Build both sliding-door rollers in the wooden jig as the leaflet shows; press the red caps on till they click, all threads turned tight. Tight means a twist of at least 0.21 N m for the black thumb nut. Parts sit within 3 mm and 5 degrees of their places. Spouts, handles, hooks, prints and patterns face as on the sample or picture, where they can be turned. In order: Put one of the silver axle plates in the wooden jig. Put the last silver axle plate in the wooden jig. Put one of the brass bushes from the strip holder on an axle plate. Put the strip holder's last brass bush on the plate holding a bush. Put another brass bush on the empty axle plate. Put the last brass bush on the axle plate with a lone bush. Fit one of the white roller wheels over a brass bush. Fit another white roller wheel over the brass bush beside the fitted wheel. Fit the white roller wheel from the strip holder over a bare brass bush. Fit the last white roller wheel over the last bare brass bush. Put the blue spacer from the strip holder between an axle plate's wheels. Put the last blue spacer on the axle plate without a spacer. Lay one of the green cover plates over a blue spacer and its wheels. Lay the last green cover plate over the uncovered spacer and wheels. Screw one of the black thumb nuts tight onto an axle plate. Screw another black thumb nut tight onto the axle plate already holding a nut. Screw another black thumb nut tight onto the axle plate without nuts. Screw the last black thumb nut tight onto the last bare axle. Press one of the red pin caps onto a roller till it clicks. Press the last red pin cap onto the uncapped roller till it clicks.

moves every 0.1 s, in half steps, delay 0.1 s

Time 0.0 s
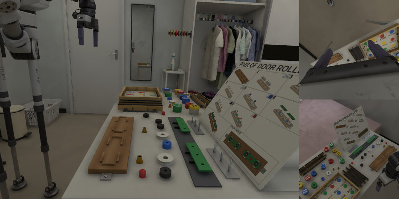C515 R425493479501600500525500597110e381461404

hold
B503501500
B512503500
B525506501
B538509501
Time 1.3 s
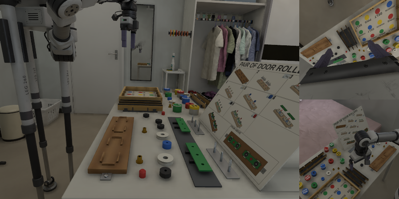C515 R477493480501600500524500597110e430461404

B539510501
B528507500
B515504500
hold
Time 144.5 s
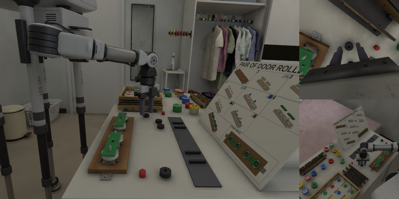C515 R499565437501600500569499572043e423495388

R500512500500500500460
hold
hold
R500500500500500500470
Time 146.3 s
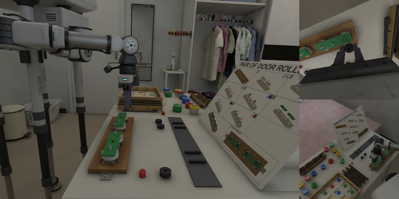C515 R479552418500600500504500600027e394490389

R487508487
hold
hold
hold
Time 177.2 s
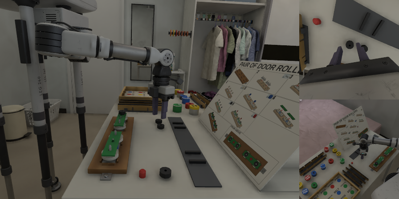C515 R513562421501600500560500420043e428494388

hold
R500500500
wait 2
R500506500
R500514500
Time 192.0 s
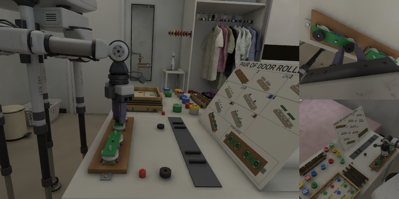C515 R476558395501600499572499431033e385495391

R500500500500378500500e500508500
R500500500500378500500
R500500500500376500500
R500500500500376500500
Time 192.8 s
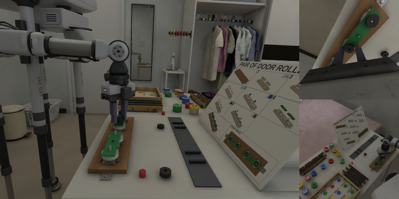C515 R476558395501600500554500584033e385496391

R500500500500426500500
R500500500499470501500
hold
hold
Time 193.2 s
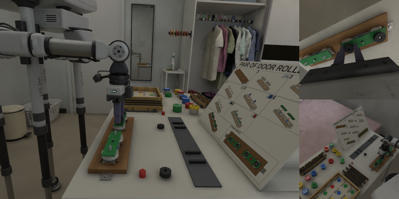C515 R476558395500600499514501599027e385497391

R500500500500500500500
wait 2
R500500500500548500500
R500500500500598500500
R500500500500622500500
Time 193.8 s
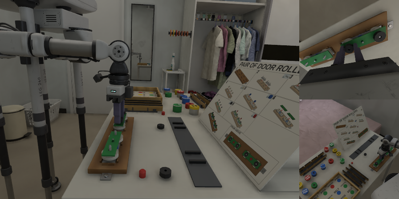C515 R476558395501600500525500597027e385497391

R500500500500624500500
R500500500500624500500
R499502499500624500500e500500500
R499502499500622500500
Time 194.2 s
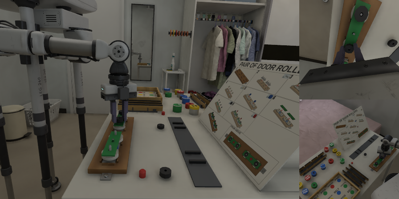C515 R476558395501600499590500543027e385495391

R499502499500624500500
R499502499500624500500
R499502499500624500500
R499502499501624501500
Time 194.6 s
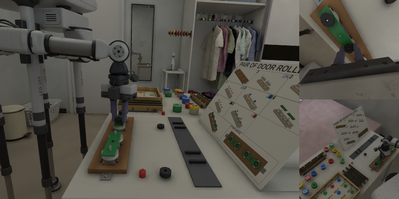C515 R476558395501600499591499458027e385494391

R497502500501624501500
R497502500500624503500
R497502500500624500500
R497502500501624501500e499494501
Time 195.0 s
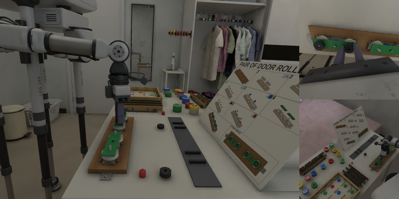C515 R476558395501600499525499403027e385492391

R497502500501622501500
R497502500500622503500
R497502500500624503500e503490500
R497502500500624500500
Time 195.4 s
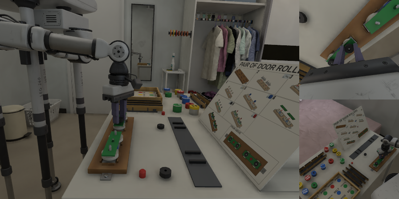C515 R476558394501600499442500419027e385490392

R499500501500624500500
R499500501500624500500
R499502501500624503500
R499500501500624503500e503488500
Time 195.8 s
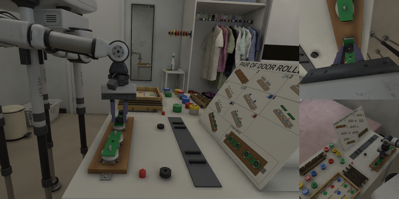C515 R476558394501600499400501493027e385488392

R499500501500622500500
R499500501500622500500
R499500501500608500510
R500500500499526501506
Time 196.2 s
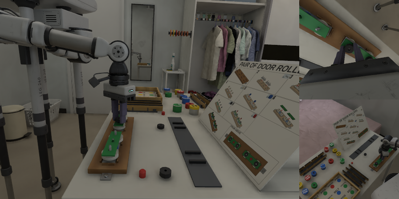C515 R476558395501600499424501564027e386485392

R500500500500436500500
R500500500500388500500e497520497
R499500499500378500500
R500500500500376500500
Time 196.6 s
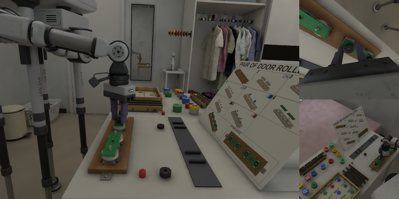C515 R476558395501600500417501556037e386486392

R500500500499376501500
R500500500500376500500
R500500500500376500500
R500500500500378500500
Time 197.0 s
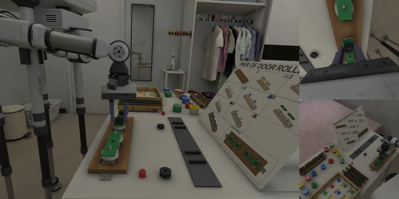C515 R476558395500600499404500472033e386488392

R500500500500378500500e499516499
R500500500500376500500
R500500500500376500500
R500500500500376500500
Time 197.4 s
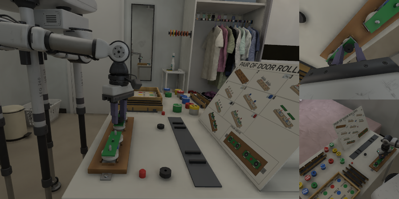C515 R476558395500600499460499408033e385491392

R500500500500378500500
R500500500500378500500
R500500500500376500500
R500500500500376500500
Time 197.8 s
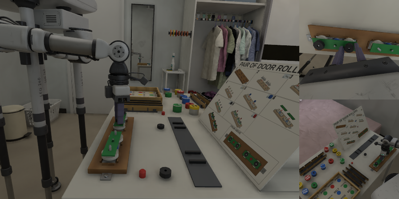C515 R476558395501600499545499411033e385492391

R500500500500378500500e501516499
R500500500501378501500
R500502500501376501500
R501502499500376500500
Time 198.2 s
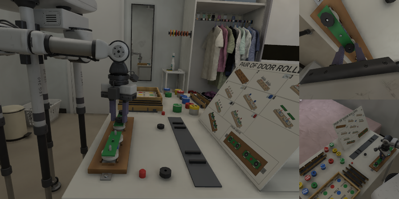C515 R476558395500600499597499478033e385495391

R500500500500376500500
R500498500500376500500
R500500500500376500467
R500500500500378500500
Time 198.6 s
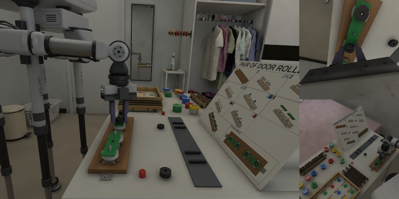C515 R476558395500600499579500562033e385496391

R500500500500386500500e500508500
R500500500500426500500
R500500500500470500500
hold
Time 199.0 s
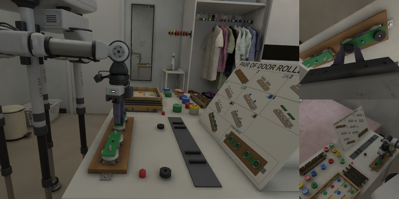C515 R476558395501600499516501599027e385497391

hold
hold
hold
R500500500500548500500
R500500500500598500500
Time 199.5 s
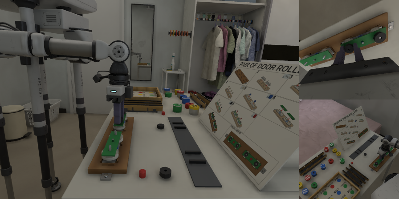C515 R476558395500600499516501599027e385497391

R500500500500622500500e500496500
R500500500500622500500
R500500500500624500500
R500500500500624500500
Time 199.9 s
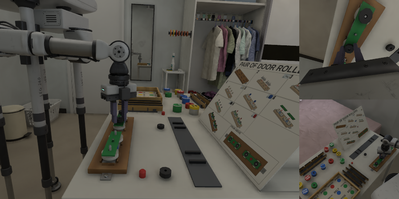C515 R476558395500600500585500553027e385496391

R499500499500624500500e500500500
R499500499500624500500
R499500499499624501500
R499500499499622501500
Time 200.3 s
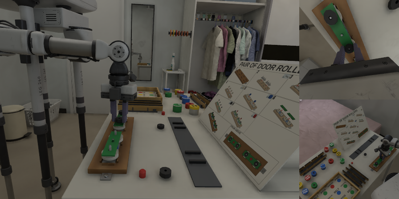C515 R476558395501600500595499468027e385495391

R497500500499622501500
R497500500499624501500
R497500500500624500500
R497500500500624500500
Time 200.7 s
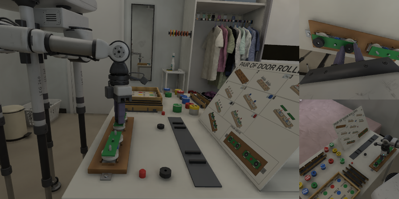C515 R476558395501600499536499407027e385493391

R497500500500624500500
R497500500500624503500
R499500501500624503500e503494500
R499500501499624501500
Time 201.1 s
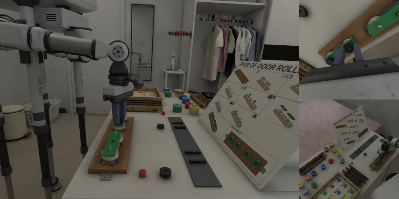C515 R476558394501600500461500408027e385491391

R499500501499622501500
R497500500500622500500
R497500500500624500500
R499500501499624501500
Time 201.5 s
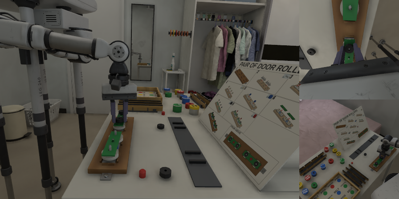C515 R476558394501600499404501471027e385489392

R499500501500624503500e503488500
R499500501501624501500
R499500501500624500500
R499500501500606500510
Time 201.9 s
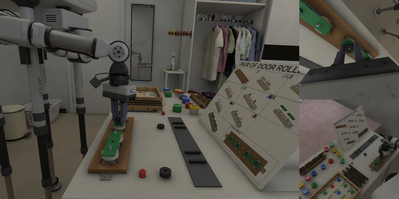C515 R476558395501600499424501565027e386486392

R500500500500526500506
R500500500500436500500
R500500500500386500500e497520497
R500500500500378500500
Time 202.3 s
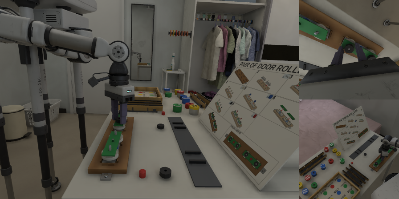C515 R476558395501600499424501565037e386485392

R500500500500378500500
R500498500499376501500
R500500500500376500500
R500500500500376500500
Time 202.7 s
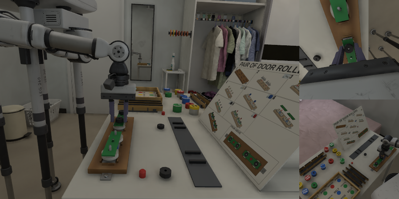C515 R476558395500600499400500494033e386488392

R500500500500378500500e499516499
R500500500500376500500
R500500500500376500500
R500500500500376500500
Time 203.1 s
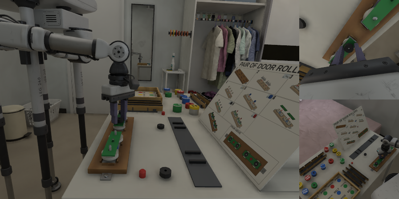C515 R476558395500600499451500413033e385491392

R500500500500378500500
R500500500500378500500
R500500500500376500500
R500500500500376500500e499516499
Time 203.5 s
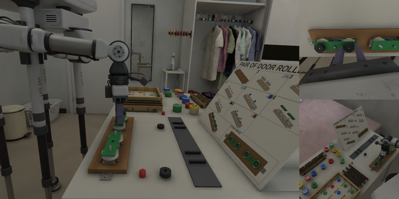C515 R476558395501600499535499406033e385492391

R500500500500376500500
R500500500500378500500
R500500500500378500500
R500500500500376500500
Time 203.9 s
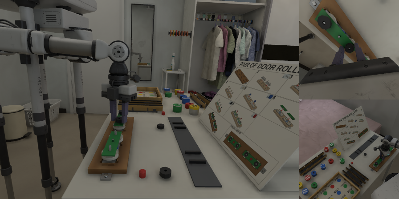C515 R476558395501600499595499467033e385494391

R500500500500376500500
R500500500500376500500
R500500500500378500500e500508500
R501500499499378501467
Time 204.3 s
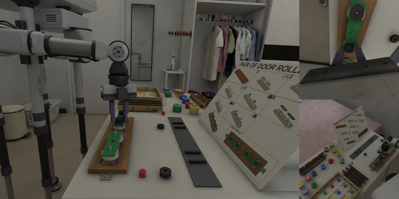C515 R476558395501600500585500552033e385495391

R501500499499376501500
R500500500500384500500
R499500501500426500500
R500500500500470500500
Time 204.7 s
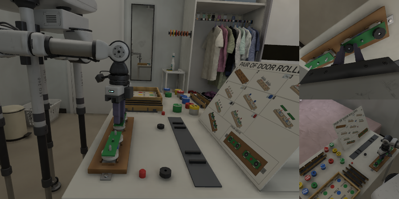C515 R476558395501600499519501598027e385496391

hold
hold
hold
hold
R500500500500548500500
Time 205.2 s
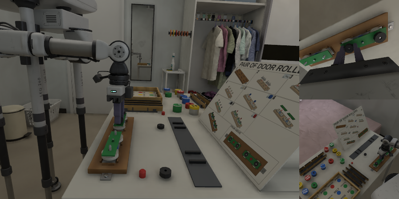C515 R476558395501600499513501599026e385496391

R500500500500594500500e500500500
R500500500500616500500
R500500500500616500500
R500500500500616500500
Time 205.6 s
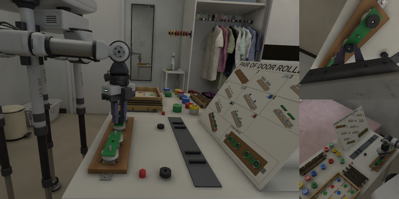C515 R476558395500600499569500572026e385496391

R500500500500616500500e497498500
R499500499500618500500
R499500499499618499500
R499500499499618499500
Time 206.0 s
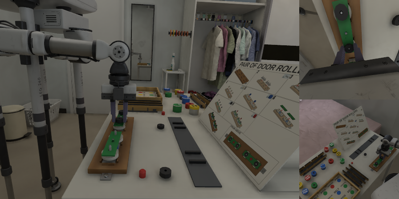C515 R476558395500600500600500497026e385495391

R499500501500616500500e500498500
R499500501501618501500
R497500500501618501500
R499500499499618501500
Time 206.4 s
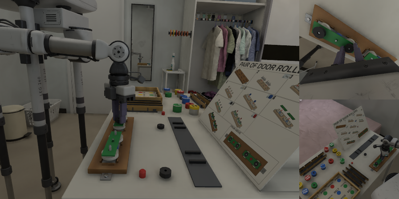C515 R476558395501600500565499424026e385494391

R499500499499616501500
R499500499500616500500
R497500500500618500500
R497500500500618500500
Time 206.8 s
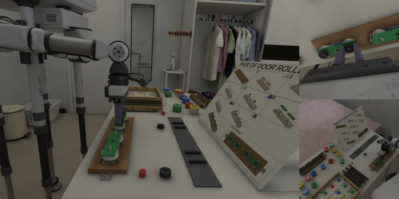C515 R476558395501600499498500400026e385492391

R499500499499614501500e503496500
R500500500499602501500
R500500500499588501500
R497500500500580500500
